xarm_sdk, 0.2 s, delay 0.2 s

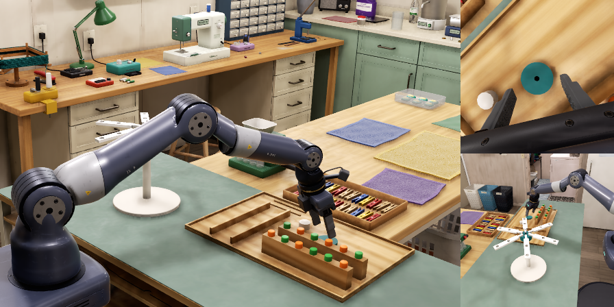R 732 -270 58, 30 -14 -94, -43 -90 -1, 70. Base. Camera -689 -1161 869, 71 61 -35, 66 -75 4
arm.set_servo_cartesian([731.6, -270.4, 57.7, -179.6, -19.6, -25.7])
arm.set_gripper_position(538)
base.move(0.0, 0.0, 0.0)

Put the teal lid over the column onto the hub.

arm.set_servo_cartesian([733.5, -270.7, 52.9, -179.6, -19.6, -25.7])
base.move(0.0, -0.1, 0.0)
